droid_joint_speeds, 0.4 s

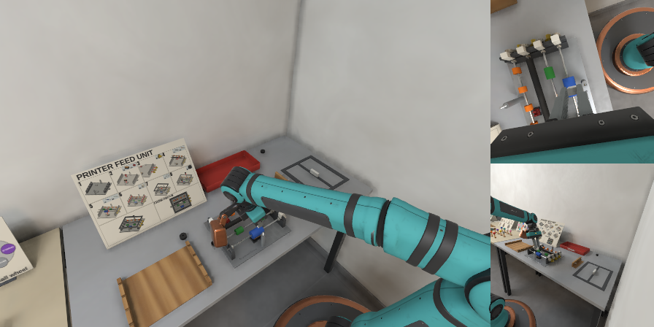R joints 0 -16 123 -18 80 -66, 455 -65 120, -10 -31 -95, -94 33 0, 17. Camera 143 375 793, 51 -61 -61, -78 -63 -1

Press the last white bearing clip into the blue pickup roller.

[-0.45, 0.19, -0.08, 0.04, -0.01, 0.35, 1.00]
